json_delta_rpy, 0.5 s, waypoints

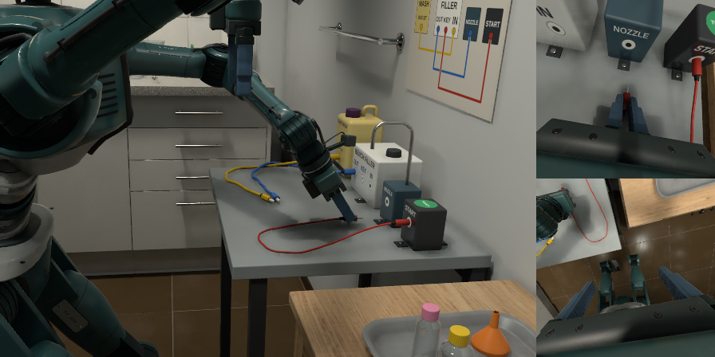R 336 -107 328, 0 0 -100, 0 -100 0, 110. L 595 78 26, 56 -3 -83, -5 -100 0, 11. Base. Camera 229 -967 452, 17 94 -31, 98 -17 4

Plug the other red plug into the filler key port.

{"right": {"position": {"x": -0.2, "y": 0.0, "z": 0.1}}, "left": {"position": {"x": 11.5, "y": 99.3, "z": 29.4}, "rotation": {"roll": 0.2, "pitch": 0.9, "yaw": 1.8}, "grip": 0.00}}
